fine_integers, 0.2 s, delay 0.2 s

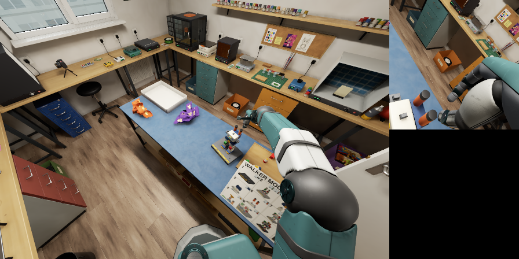R 352 666 1105, -5 5 -100, 50 87 2, 8, tips 16 30 125, 16 64 126, 7 44 74. Base. Head 77 52. Camera -43 247 1688, 14 60 -79, 98 -22 0
35244,66612,110495,-7980,-29784,-620,848,1552,3025,12457,1578,6363,12560,660,4383,7394,0,0,0,13485,9051

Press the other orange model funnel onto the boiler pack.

35026,66774,108519,-6541,-30850,126,46,1457,3786,12462,1578,5479,12570,575,4315,7345,5,1,-5,13485,9064
